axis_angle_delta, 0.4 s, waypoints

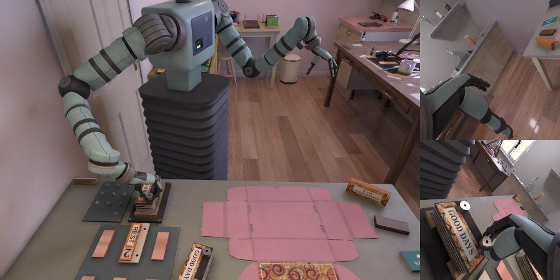R 98 -516 900, 0 0 -100, 79 62 0, 17, tips 13 24 104, 20 53 106, 5 53 105. L 524 184 1116, 0 0 -100, -100 0 0, 81, tips 13 10 103, 18 -89 104, 3 -90 105. Base. Camera 527 -976 1519, -34 75 -57, 92 40 -3

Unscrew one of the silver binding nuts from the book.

right position: 0.2 0.0 0.0; rotation: 0.00 0.00 1.00 47.6; gripper: 0.1; thumb: 0.1 1.2 -0.3; index: -0.2 -0.7 -0.2; middle: 0.0 -0.5 -0.2
left position: 0.1 0.0 0.0
base: 0.0 0.0 0.0
